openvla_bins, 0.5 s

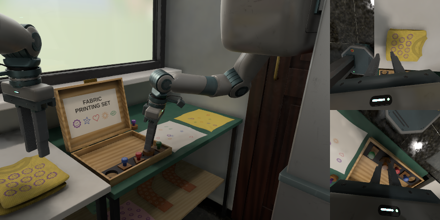R -63 135 938, -20 91 36, -21 32 -92, 22. L -318 96 604, -2 94 33, -87 -18 46, 40. Base. Camera 502, 3 -94 -33

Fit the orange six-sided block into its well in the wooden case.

128 137 131 128 128 128 28 128 128 128 128 128 128 79 128 128 128
